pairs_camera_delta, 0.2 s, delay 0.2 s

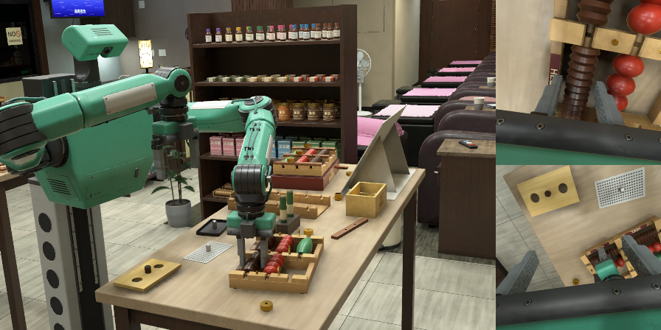R -168 9 1398, 5 97 24, 58 -22 78, 110. L 13 235 1406, 4 97 24, 96 3 -27, 42. Base. Camera 608, -5 -97 -24

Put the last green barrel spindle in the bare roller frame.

R: position x=+0 y=+0 z=+0 rotation rx=-0.1 ry=+0.0 rz=+0.0 | L: position x=-1 y=-57 z=+26 rotation rx=+0.1 ry=+1.0 rz=+0.2 | base forward=+0 left=+0 turn_left=+0.0
